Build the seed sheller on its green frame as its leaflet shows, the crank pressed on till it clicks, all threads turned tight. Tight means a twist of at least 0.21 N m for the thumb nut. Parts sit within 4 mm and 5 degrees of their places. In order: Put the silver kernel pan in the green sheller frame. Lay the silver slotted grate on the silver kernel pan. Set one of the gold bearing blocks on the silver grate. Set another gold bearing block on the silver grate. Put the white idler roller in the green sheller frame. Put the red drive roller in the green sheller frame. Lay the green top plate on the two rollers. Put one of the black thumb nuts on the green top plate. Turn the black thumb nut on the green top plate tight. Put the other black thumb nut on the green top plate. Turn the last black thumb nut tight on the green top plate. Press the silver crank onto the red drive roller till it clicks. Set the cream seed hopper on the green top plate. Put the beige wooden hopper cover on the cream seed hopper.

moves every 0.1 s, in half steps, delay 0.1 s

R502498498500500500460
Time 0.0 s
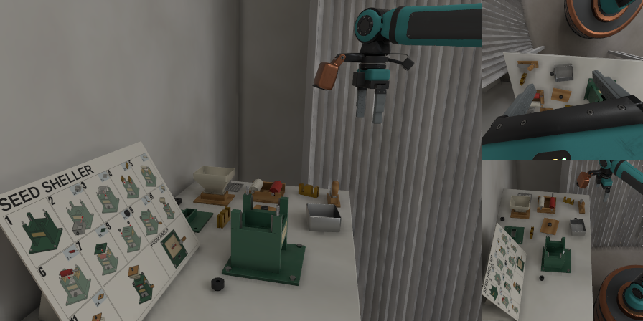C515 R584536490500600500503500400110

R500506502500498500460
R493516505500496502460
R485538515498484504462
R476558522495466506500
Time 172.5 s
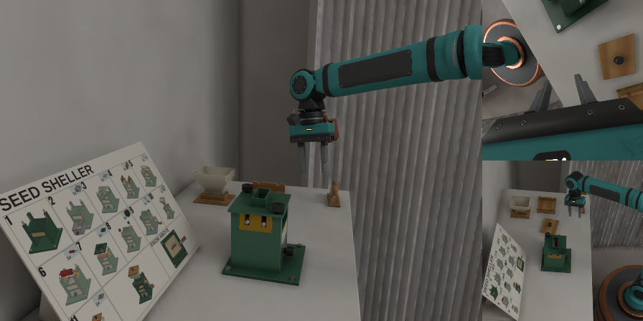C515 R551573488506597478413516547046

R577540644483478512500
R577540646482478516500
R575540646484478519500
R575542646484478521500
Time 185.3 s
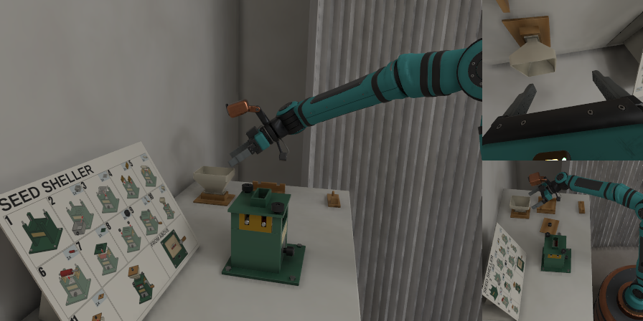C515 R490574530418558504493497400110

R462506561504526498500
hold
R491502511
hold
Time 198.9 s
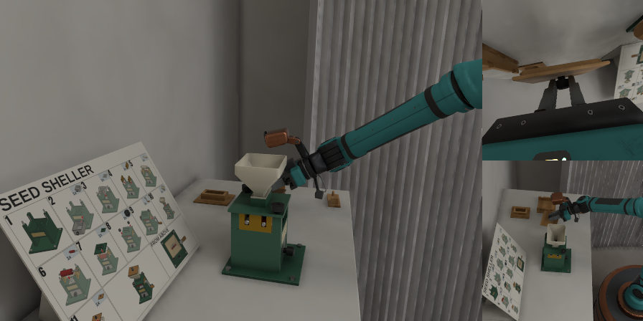C515 R516588506414550513486500401023

R500336482500494502500
R499338470500492500500
R497346447500492502500
R495358425500492500500
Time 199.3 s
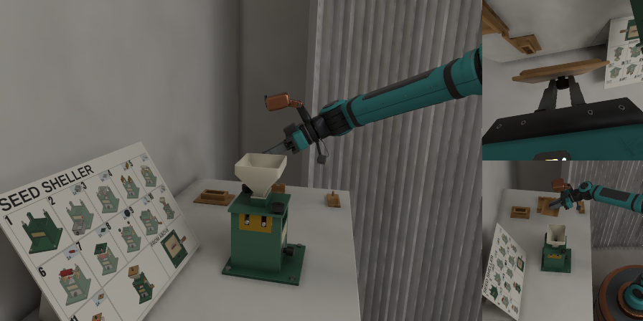C515 R516562504414550509489500401023

R492382397500492502500
R490406373500492502500
R488442354500492502500
R486470344500492500500
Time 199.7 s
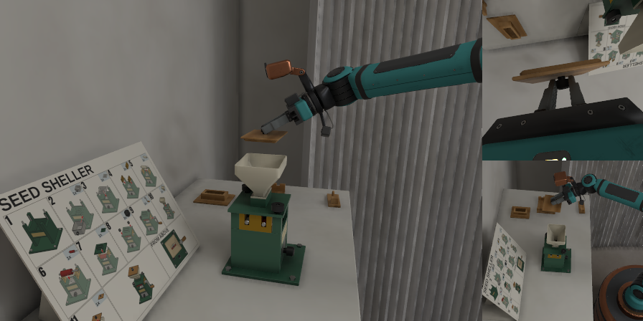C515 R514542490414550506494500400023

R485492338500492500500
R487504338500492500500
R488512348
R489516364500494502500
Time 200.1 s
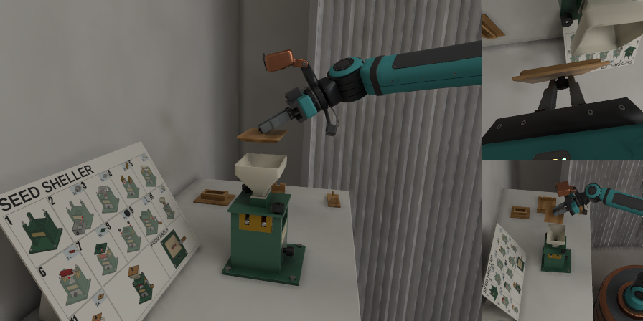C515 R511539464414550502497500400023

R492522397
R494520431
R499516464
hold
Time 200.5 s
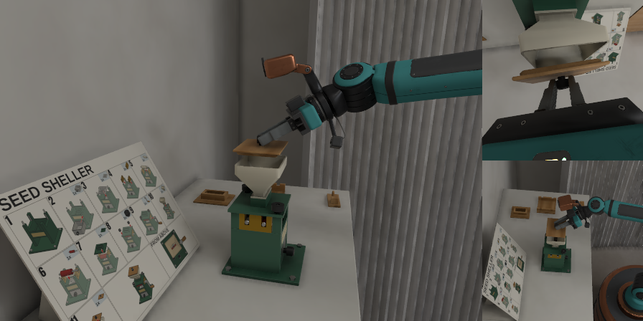C515 R510542445413550501500501400023

hold
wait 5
R502498502
hold
hold
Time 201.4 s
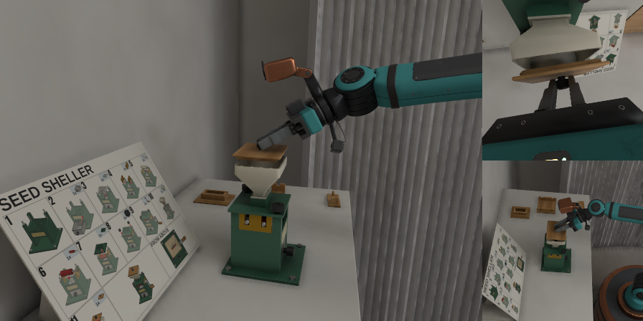C515 R509543443413550500500500400023

hold
hold
R502502498
R502510498
R502516498
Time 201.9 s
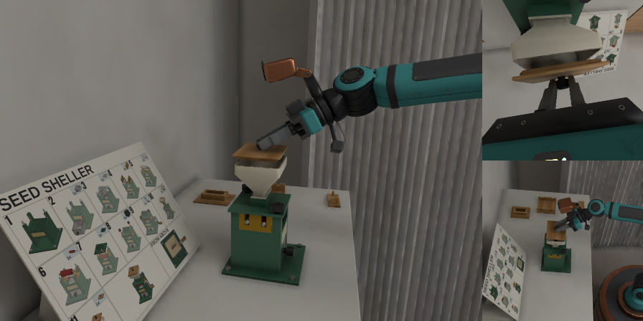C515 R509544444413550500500500400023

R504520500498500498500
R504518500
R504516500
hold
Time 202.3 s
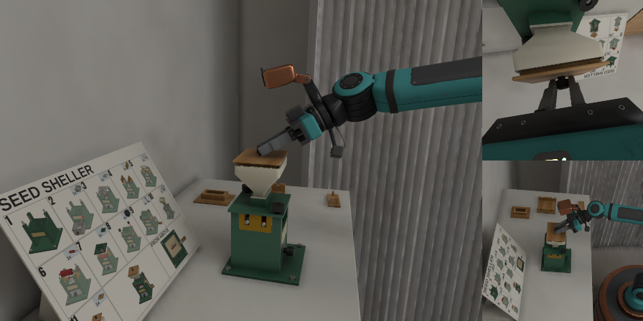C515 R510547444414550500500499400023

hold
R502500498
hold
hold
hold
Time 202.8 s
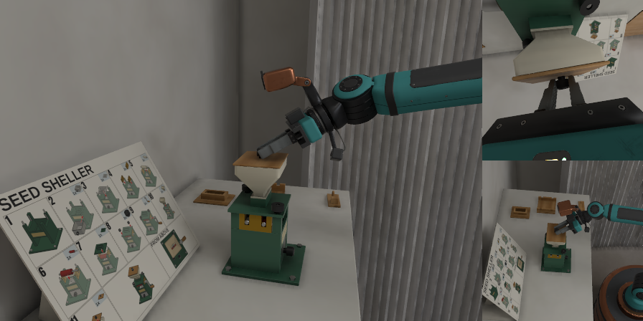C515 R510548444414550500500500400023

R502498500500500500514
hold
hold
hold
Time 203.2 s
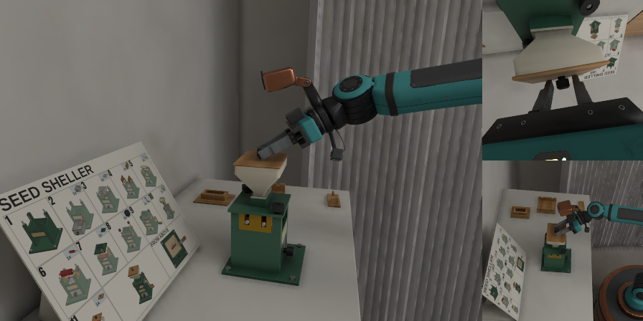C515 R510548444414550500500500400037

R506490501
R514476499
R528454499
R543430496
R559410487500500500520
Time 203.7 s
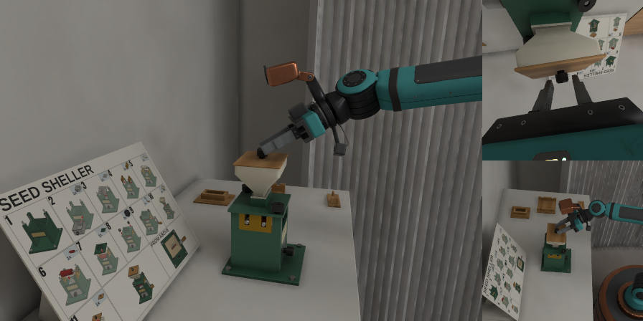C515 R512544444414550500500500400037

R575396475
R577408469
R565440472
R542474482
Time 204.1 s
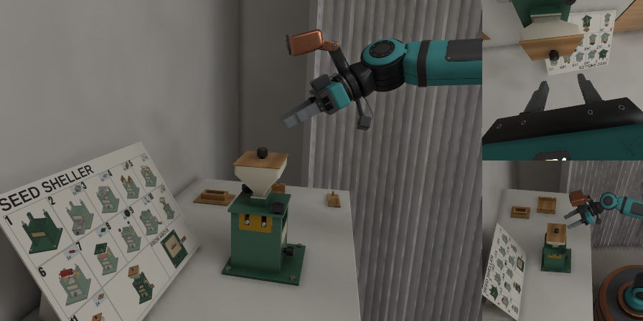C515 R523529440414550500500500400057

R521492490
hold
hold
hold
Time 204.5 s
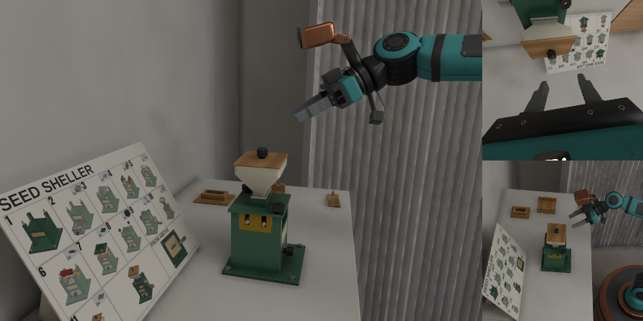C515 R527527438414550500500499400057

hold
hold
hold
hold
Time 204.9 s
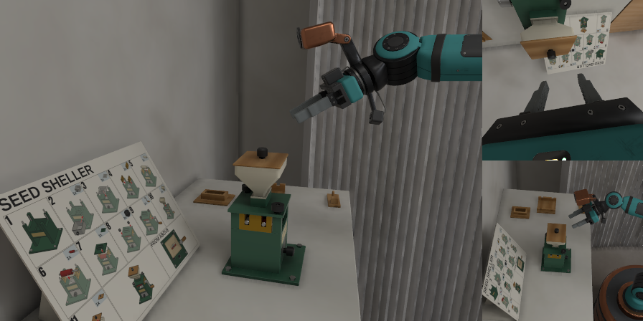C515 R527527438414551500500499400057

hold
hold
hold
hold
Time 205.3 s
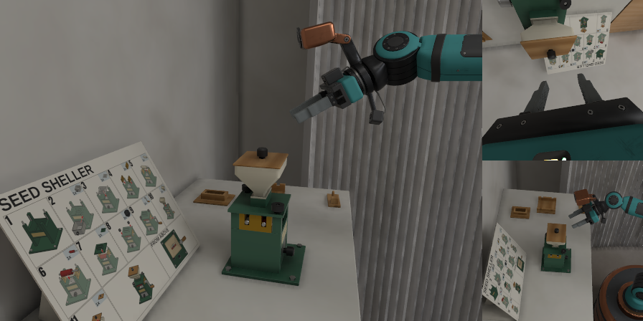C515 R527527438414551500500499400057

done
